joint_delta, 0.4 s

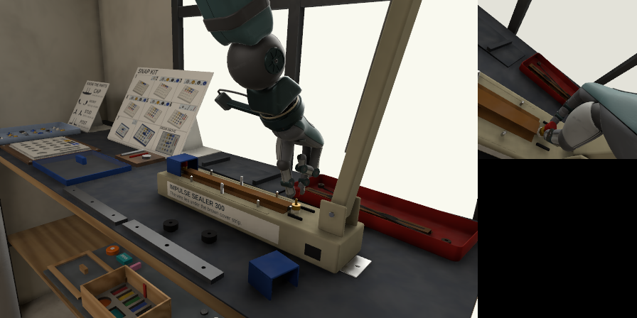R joints 102 37 112 -5 0, -41 -555 101, 0 0 -100, -20 -98 0, 3, tips 15 33 124, 16 58 126, 7 44 63. Torso joints 700. Base. Camera -323 -80 310, 63 -72 -28, -75 -66 3

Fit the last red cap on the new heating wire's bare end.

R501515493493503497t502514496i502486495m500500500 B500500500
